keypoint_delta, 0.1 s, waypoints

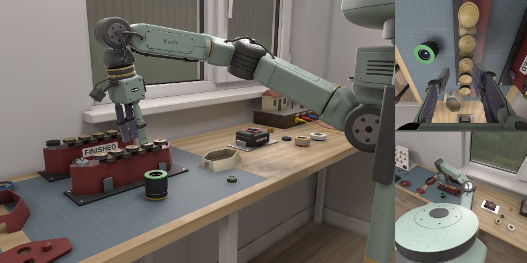R -154 204 786, 14 98 13, -67 0 74, 46. Base. Camera 1113, 0 24 97, 100 0 0

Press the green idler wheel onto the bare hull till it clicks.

R600490510496500505504500495 B500500500
